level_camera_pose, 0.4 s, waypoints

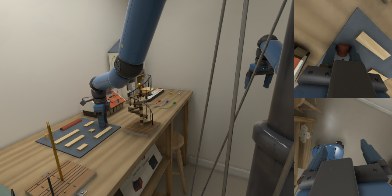R 576 233 842, 4 99 16, 100 -5 5, 94. L -254 396 798, 0 100 0, -3 0 -100, 41. Base. Camera 1235, -1 31 95, 100 4 0
R644558461504599516600495505094 L436599450500600500497500400041 B500500500

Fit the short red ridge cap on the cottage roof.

L436599450500600500497500400001
